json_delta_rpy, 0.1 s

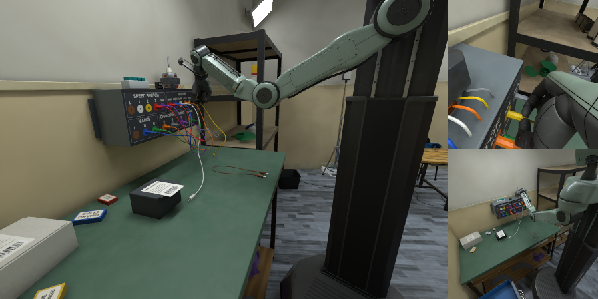R 193 -763 1107, 21 -35 -91, -94 -33 -9, 0, tips 20 46 128, 25 64 131, 8 54 76, -13 52 67. Base. Camera 868 90 1173, -69 -67 -28, -69 73 -3

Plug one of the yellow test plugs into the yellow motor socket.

{"arm": {"position": {"x": 0.8, "y": -2.1, "z": 0.1}}}
